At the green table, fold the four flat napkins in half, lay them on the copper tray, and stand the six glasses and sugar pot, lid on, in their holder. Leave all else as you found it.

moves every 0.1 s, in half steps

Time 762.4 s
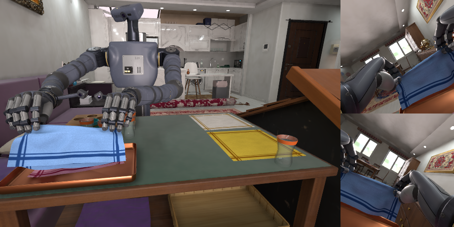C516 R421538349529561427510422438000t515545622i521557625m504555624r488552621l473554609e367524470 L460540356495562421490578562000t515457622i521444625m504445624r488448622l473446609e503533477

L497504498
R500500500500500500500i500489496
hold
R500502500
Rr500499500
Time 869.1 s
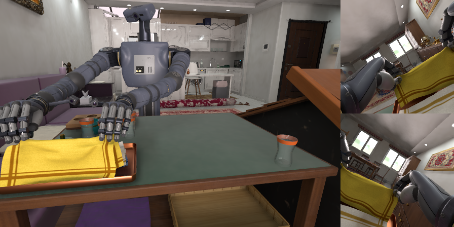C516 R413544349528565429511424435000t516546621i521558625m504553623r488552622l472555609e384524476 L458547357499565424489575565000t516456622i521443626m504446624r488450621l473447609e502524475

R498516516507500501500 L498512516507500501500e524504499
R498518519507500501500 L496514518509500502500e523506500
R496514518507500501500 L496510518509500502500e524500499
R498516519509500502500 L498510519507500501500e525500497
R498512519507498501500 L498508519507500501500e522498497
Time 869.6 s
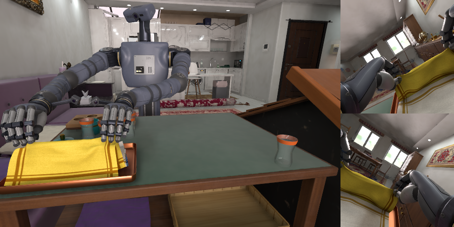C516 R413548354527569433511429431000t516546621i521558625m504553623r488552622l472555609e375523478 L457549362498570428488571570000t516456622i521443626m504446624r488450621l473447609e508525474

R497514520507498501500 L497510520509502502500e522500497
R497512520509500502500 L497508520509500502500e520500498
R497512520509500502500 L497508520507500501500
R497510520509500502500 L497506520507500501500
R497510520509500502500 L497508520509500502500
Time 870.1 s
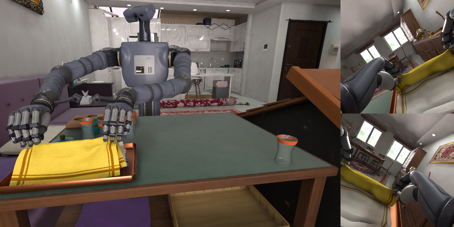C516 R412551361527575440512435425000t516546621i521558625m504553623r488552622l472555609e367517480 L456551368497576435488565575000t516456622i521443626m504446624r488450621l473447609e513527475

R497510520507500501500 L497508520509500502500
R495512522507500501500 L497508520507500501500
R498510522509498502500 L497508520507500501500
R497510520509500502500 L497506520509500502500
R497510520509500502500e486462499 L497506520509500502500
